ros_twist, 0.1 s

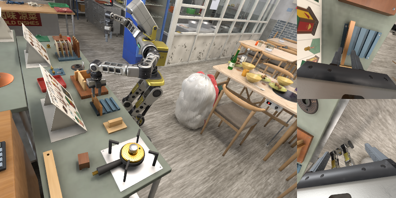R 340 -310 1075, 0 0 -100, -36 -93 0, 110. L 449 396 924, 0 0 -100, -94 -34 0, 28. Base. Camera 433 1355 1603, -28 -77 -58, -96 23 16

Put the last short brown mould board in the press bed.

right_twist: {linear: {x: 0.000, y: 0.000, z: 0.000}, angular: {x: 0.00, y: 0.00, z: 0.00}}
right_gripper: {position: 0.110}
left_twist: {linear: {x: 0.001, y: 0.003, z: -0.015}, angular: {x: 0.00, y: 0.00, z: 0.00}}
left_gripper: {position: 0.028}
cmd_vel: {linear: {x: 0.000, y: 0.000}, angular: {z: 0.00}}
